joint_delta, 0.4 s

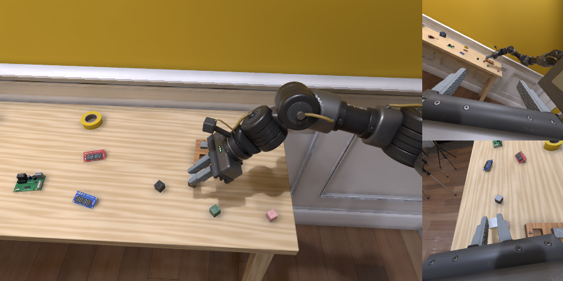R joints -13 67 21 93 -54 -7 -114, 498 -616 81, 71 13 -69, 18 -98 0, 19. L joints 33 42 -18 121 -55 22 -102, 451 115 269, 5 -100 -7, -97 -7 22, 110. Torso joints 709. Camera 444 -229 672, 3 -64 -76, -100 -5 1

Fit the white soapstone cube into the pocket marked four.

R488514511361536535461481
